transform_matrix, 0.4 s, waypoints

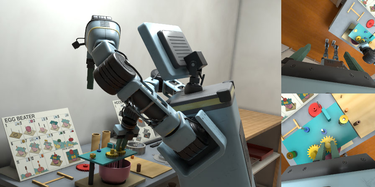R 407 -207 993, 29 -24 -93, -65 -76 0, 17. L 406 161 1332, 0 0 -100, 0 -100 0, 110. Base. Camera -104 1510 1544, 24 -96 -16, -96 -26 9
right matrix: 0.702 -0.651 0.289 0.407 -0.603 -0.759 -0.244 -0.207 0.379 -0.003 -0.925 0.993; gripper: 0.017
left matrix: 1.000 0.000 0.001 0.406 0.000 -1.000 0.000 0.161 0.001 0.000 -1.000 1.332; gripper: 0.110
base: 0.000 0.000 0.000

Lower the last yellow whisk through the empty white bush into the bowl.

right matrix: 0.702 -0.651 0.289 0.407 -0.603 -0.759 -0.244 -0.207 0.379 -0.003 -0.925 0.992; gripper: 0.032
left matrix: 1.000 0.001 0.001 0.406 0.001 -1.000 0.000 0.161 0.001 0.000 -1.000 1.332
